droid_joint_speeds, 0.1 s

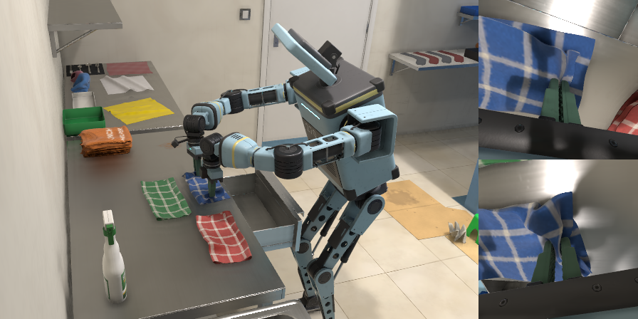R joints 98 21 -78 71 84 -85 42, 585 -96 923, -2 18 -98, 10 -98 -18, 10. L joints 106 15 -91 71 -94 85 -119, 572 73 923, 0 -1 -100, -9 100 -1, 2. Torso joints 451. Base. Camera 989 1585 1887, -29 -84 -46, -95 31 3

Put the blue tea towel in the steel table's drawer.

[-0.02, 0.01, 0.01, -0.01, -0.01, 0.03, 0.05, 0.95, 0.00, 0.01, 0.00, 0.00, 0.00, 0.00, -0.01, 0.72, 0.000, 0.000, 0.000, 0.00]
